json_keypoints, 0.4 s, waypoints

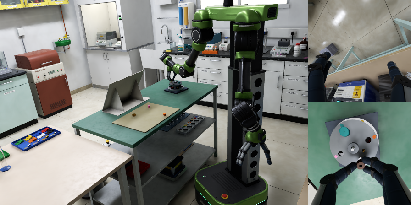R 73 -791 107, 0 0 -100, 97 25 0, 11, tips 0 -14 145, 12 14 146, -12 14 146. L 372 634 127, 25 28 -93, -95 23 -19, 126, tips 0 75 145, 12 -74 147, -12 -74 147. Base. Camera 1110 1389 848, -33 -87 -37, -92 39 -9
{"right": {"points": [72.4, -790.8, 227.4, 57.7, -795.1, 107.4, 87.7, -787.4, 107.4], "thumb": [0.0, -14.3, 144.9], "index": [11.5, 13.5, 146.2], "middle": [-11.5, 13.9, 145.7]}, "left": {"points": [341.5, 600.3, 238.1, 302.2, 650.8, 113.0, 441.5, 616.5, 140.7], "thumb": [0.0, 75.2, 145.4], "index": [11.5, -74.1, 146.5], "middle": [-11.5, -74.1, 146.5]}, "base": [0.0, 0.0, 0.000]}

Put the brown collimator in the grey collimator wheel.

{"right": {"points": [73.7, -789.6, 225.8, 64.3, -792.6, 105.8, 83.6, -787.6, 105.8], "thumb": [0.0, -9.0, 142.9], "index": [11.5, 7.6, 144.3], "middle": [-11.5, 9.9, 144.1]}, "left": {"points": [341.8, 600.6, 238.0, 302.5, 650.8, 112.9, 441.8, 616.6, 140.6]}, "base": [0.0, -0.2, 0.000]}
